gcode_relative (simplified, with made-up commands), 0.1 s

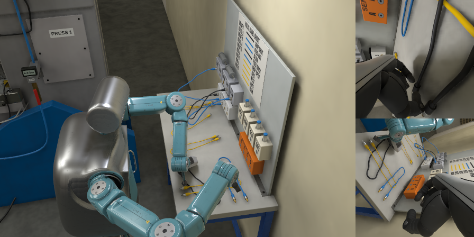R 533 -179 266, 50 0 -87, 1 100 0, 12, tips 17 28 107, 17 66 108, 6 43 74. L 393 197 5, -28 55 -79, -89 -45 1, 11, tips 13 -28 106, 17 -66 108, 7 -43 74. Base. Camera 213 -1008 1245, 10 79 -61, 99 -14 -2

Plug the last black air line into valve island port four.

T1 G91 G1 X0.0 Y0.0 Z0.0 A0.0 B0.0 C0.0 S12.1
T2 G91 G1 X0.0 Y0.0 Z0.0 A0.0 B0.0 C0.0 S4.9
T2 M100 (thumb) -0.3 -2.4 -0.2
T2 M100 (index) 0.0 2.0 0.0
